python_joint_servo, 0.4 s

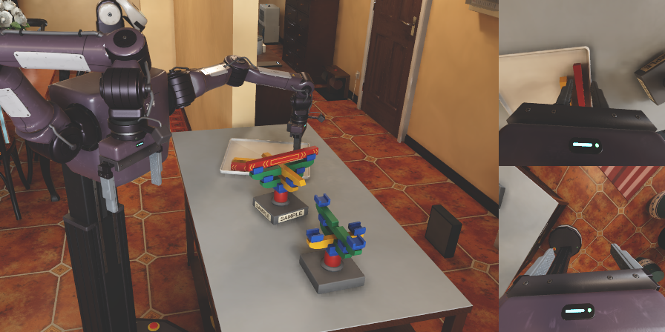R joints -6 146 26 103 -85 57 123, 409 -305 497, 0 1 -100, 0 -100 -1, 110. L joints 108 91 -130 46 -74 15 -118, 246 756 127, 0 0 -100, 27 -96 1, 33. Torso joints 810. Base. Camera 1013 -880 977, -46 76 -46, 85 53 2
right.servo_j([-0.104, 2.552, 0.452, 1.800, -1.476, 0.998, 2.152])
right.gripper.move(0.110)
left.servo_j([1.890, 1.596, -2.261, 0.806, -1.289, 0.254, -2.051])
left.gripper.move(0.033)
torso.move(0.810)
base.move(0.000, 0.000, 0.000)

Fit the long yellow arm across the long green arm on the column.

right.servo_j([-0.108, 2.550, 0.454, 1.802, -1.472, 0.995, 2.157])
left.servo_j([1.674, 1.817, -2.119, 0.940, -1.179, 0.241, -1.982])
torso.move(0.811)
